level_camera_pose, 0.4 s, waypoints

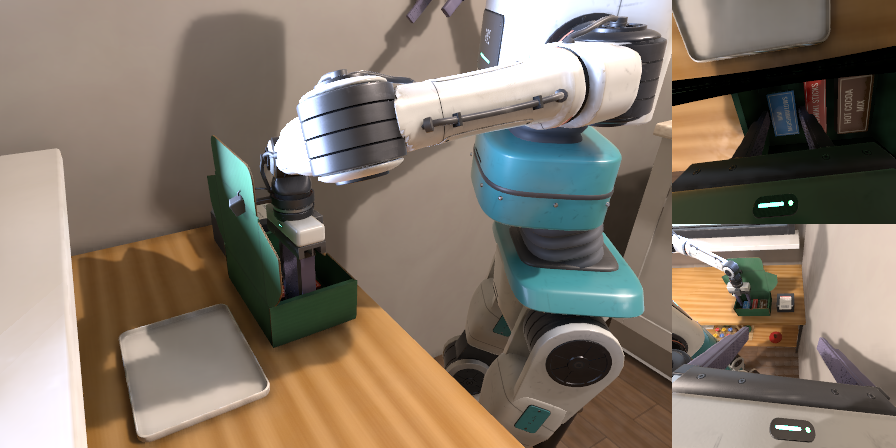R 210 62 1159, -62 68 -39, -40 15 90, 128. L -64 491 664, 2 100 -5, -48 5 87, 55. Base. Camera 524, 0 46 89, 100 0 0
R553515540438568461460515590128 L484623416502600495452505587055 B500500500

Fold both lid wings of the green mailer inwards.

L483598417502600495451505587055
